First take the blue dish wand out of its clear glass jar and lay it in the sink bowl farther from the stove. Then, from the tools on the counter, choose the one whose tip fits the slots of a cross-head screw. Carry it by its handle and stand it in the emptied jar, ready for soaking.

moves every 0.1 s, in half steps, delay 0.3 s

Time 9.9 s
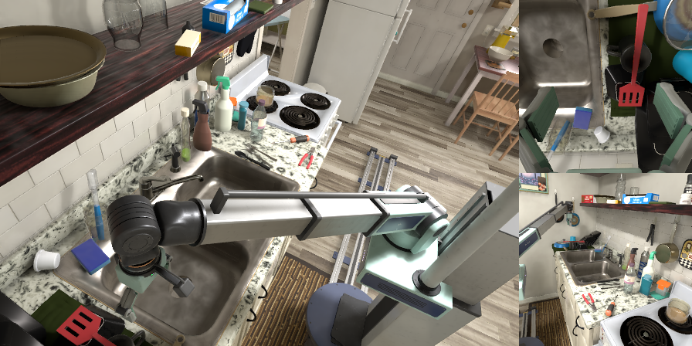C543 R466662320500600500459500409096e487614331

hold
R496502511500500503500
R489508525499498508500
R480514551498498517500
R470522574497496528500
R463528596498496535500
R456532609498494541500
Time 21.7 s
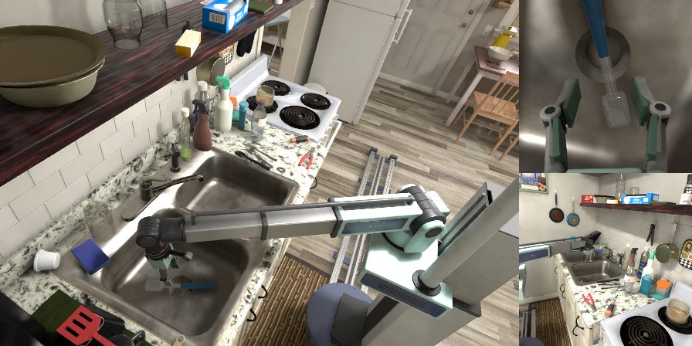C543 R462750382524597496481500402054e474691389

R551410562501548502500
R558424574500548503500
R563440588501548502500
R568454597501548502500
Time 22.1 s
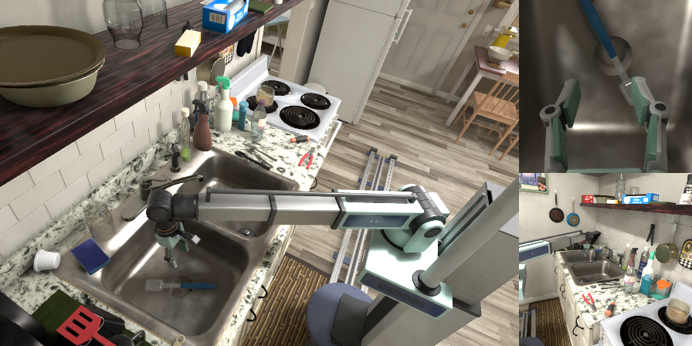C543 R468730389520598490454501411054e483674399

R572470606500546500500
R575484612500544500500
R574494615500542500500
R574498615500542500500
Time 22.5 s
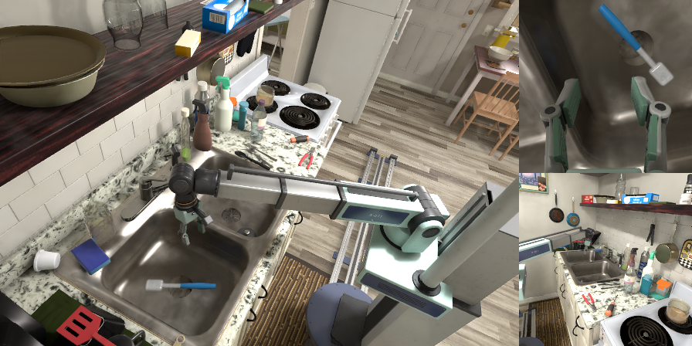C543 R479719404515598486431500428054e497667415

R574500615502540499500
R574502618502540499500
R574502618502540499500
R574502618500540500500
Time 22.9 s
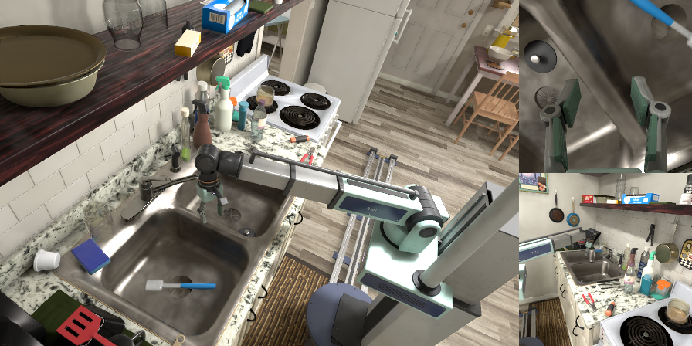C543 R492718424511598482415499448054e513666434

R576502617500540500500
R574502615500540500500
R574502618502542499500
R574502618502542499500
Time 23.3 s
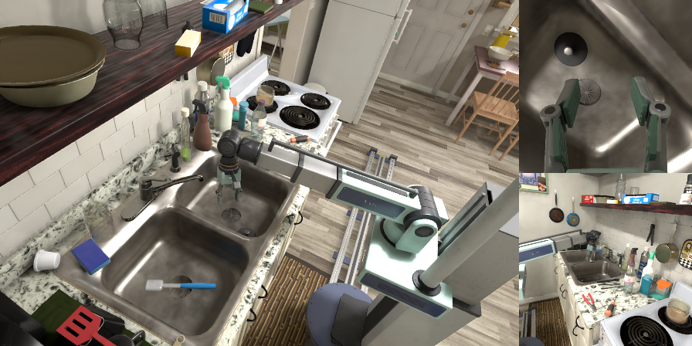C543 R503718441507598480406500467054e524667448

R574502618502540499500
R576502617502540499500
R576502617502540499500
R574502618502542499500
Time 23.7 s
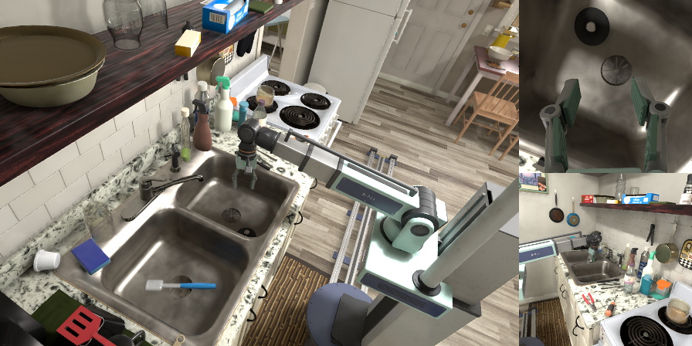C543 R518719464501598479400500494054e542667470

R574502618501540502500
R574502618501540502500
R574502618502540499500
R573502616502540499500
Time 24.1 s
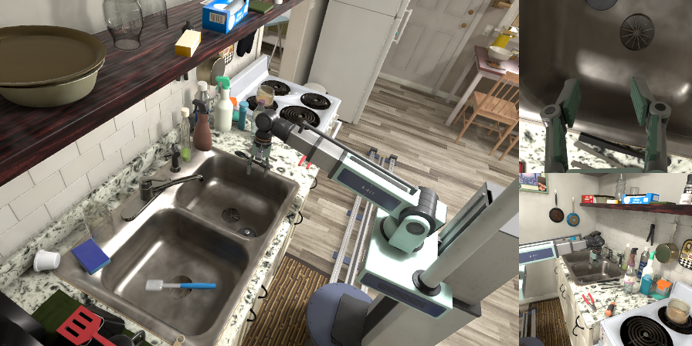C543 R531719485496598479402500519054e556668486

R574502618502542499500
R576502617502542499500
R576502617502542499500
R574502618500540500500
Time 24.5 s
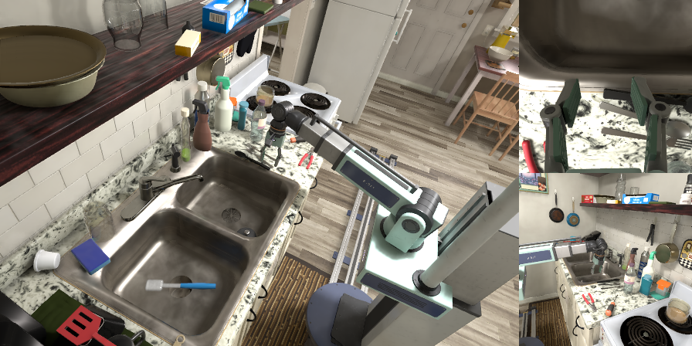C543 R542719502492598480408500539054e566668498

R574502618500540500500
R574502618502540499500
R574502618502540499500
R574502618502540499500
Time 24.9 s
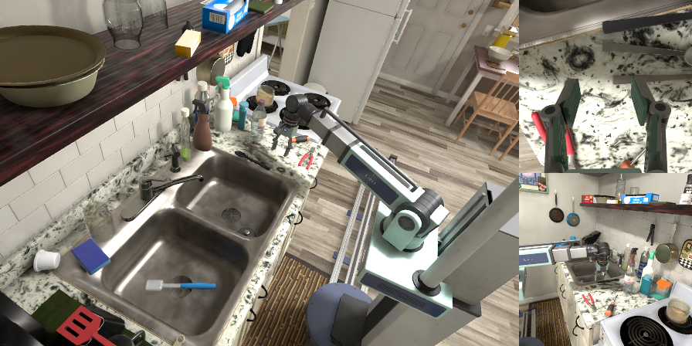C543 R555720523487598483421500561054e579668514

R575502619500542500500
R574502618502542499500
R569502609502538499500
R563500598502534499500
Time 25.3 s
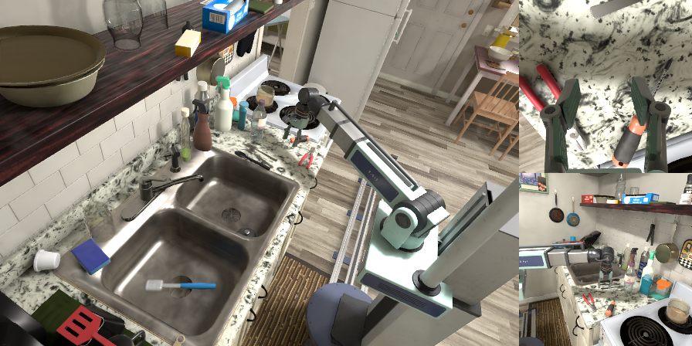C543 R568720543484598487437500578054e591668530

R548500577500526500500
R535500554500518500500
R520500530502510499500
hold
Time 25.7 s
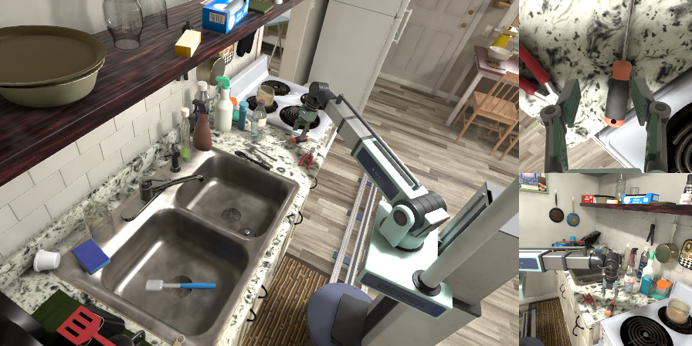C543 R580720562481598491457500590054e601668545

hold
hold
hold
R500514497500502500495
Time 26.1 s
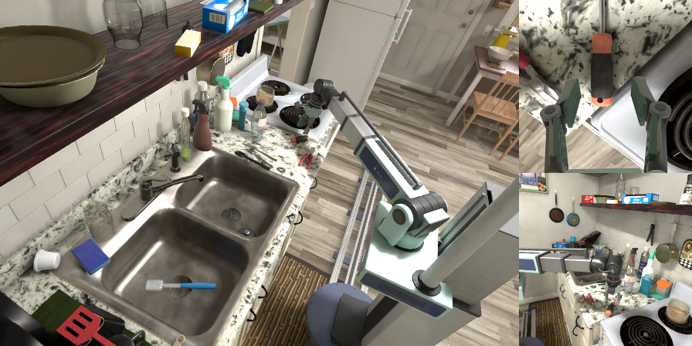C543 R585720569481598493465500594054e605668551

R502528496500504500500
R503544495500506500500
R503552495
R505554496500504500500
R503548497
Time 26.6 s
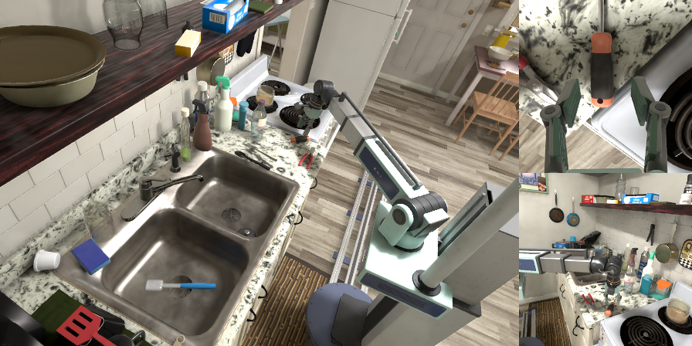C543 R585723569481598493466500594051e606671550

R502542499
R500532500
R500522500
hold
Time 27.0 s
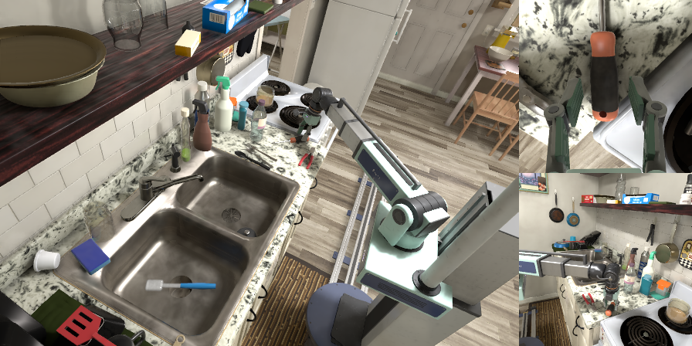C543 R585731568481598493468500595049e606677549

hold
R500500500500500500460
R500498500500500500460
R500498500500500500460
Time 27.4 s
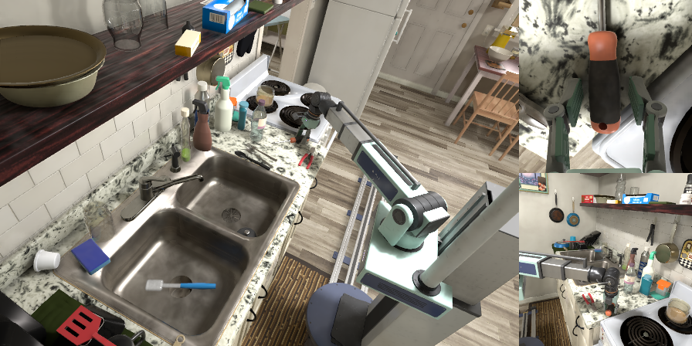C543 R585735568480598493468500595049e606681549

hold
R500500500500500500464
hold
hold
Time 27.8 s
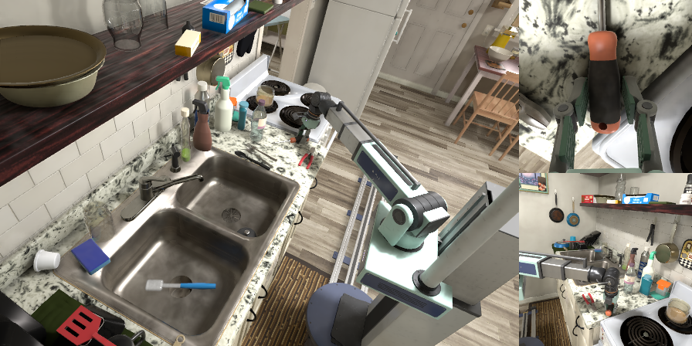C543 R585735568481598493468500595033e606681549

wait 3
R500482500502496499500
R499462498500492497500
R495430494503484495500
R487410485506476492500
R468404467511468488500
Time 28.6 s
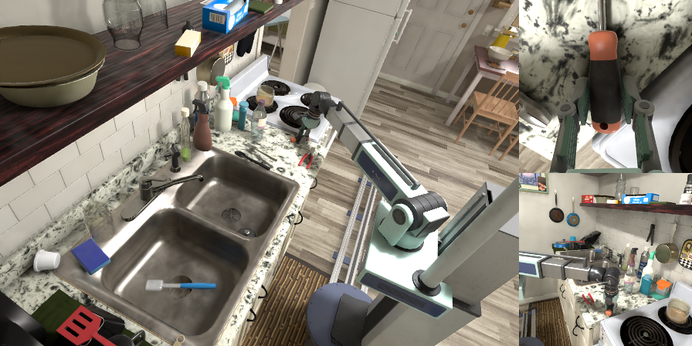C543 R585734568481598494467500594032e606680549

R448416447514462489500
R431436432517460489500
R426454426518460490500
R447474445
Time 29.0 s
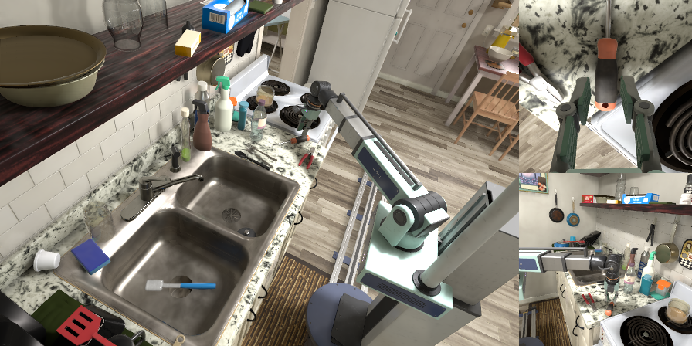C543 R582719565487599496454498589026e602668547

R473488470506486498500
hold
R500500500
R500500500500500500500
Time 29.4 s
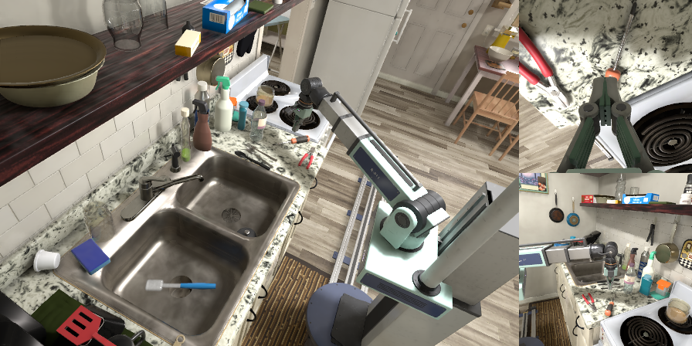C543 R571712554492600503437493577000e590660533

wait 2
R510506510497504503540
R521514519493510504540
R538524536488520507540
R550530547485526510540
